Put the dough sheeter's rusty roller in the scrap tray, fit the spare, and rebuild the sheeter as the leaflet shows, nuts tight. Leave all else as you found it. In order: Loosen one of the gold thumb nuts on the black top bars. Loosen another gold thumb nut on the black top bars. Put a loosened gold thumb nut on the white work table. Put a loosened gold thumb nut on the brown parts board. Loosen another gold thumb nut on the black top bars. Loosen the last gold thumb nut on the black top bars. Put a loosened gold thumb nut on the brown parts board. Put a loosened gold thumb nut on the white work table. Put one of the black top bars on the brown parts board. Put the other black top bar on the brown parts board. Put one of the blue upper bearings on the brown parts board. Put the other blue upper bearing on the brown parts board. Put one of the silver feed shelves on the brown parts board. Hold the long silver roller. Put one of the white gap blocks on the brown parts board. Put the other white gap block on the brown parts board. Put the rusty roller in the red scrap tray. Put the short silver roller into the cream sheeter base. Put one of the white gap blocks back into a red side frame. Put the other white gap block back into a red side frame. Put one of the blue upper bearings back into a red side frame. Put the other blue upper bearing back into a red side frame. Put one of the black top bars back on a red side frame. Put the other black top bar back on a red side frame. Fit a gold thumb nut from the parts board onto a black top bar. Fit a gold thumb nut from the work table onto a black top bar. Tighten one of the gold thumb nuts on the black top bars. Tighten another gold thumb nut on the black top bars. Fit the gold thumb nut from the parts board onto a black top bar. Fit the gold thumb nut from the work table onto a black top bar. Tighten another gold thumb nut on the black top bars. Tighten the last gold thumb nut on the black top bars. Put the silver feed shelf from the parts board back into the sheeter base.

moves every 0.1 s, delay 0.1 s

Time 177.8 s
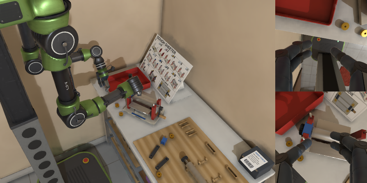C544 R494761524528578555595483475037t500472645i512526647m488526647e431706432 L449772546500600500555500417037t500528646i512474647m488473647e363706521

R488523517m500501500
R495518507500502497500
hold
R499503500
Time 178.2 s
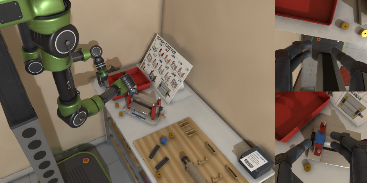C544 R489766532533577555594479473038t500472645i512526647m488527647e431706432 L449772546500600500555500417037t500528646i512474647m488473647e363706521

hold
hold
R499507500
R499513499
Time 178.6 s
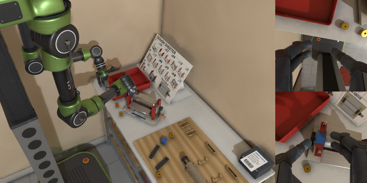C544 R489767533534577554594478472038t500472645i512526647m488527647e431706432 L449772546500600500555500417037t500528646i512474647m488473647e363706521

R499518499
R499518499
R500513499
hold
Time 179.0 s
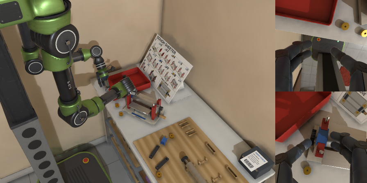C544 R489773533534577554594478472038t500472645i512526647m488527647e432707433 L449772546500600500555500417037t500528646i512474647m488473647e363706521

hold
hold
hold
Rt500508500i500491499m500491499
Rt500512500i500488499m500488499
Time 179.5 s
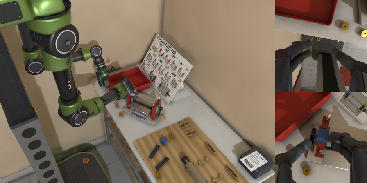C544 R489774532534577554594478472038t500472645i512526647m488527647e432707433 L449772546500600500555500417037t500528646i512474647m488473647e363706521

Rt500511500i500493500m500489500
Rt500503499i500497499m500497499
Rt500505498i500495499m500496499
Rt500505497i500494498m500495498
